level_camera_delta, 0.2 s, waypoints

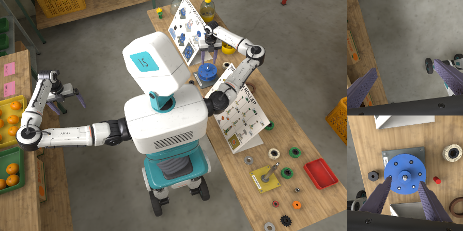R 160 1154 1098, 0 100 -1, 100 0 9, 60. L -604 1074 721, 0 100 0, 96 0 29, 128. Base. Camera 1313, -4 85 52, 100 5 0

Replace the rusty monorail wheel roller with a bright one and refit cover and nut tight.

R500503500500500500492
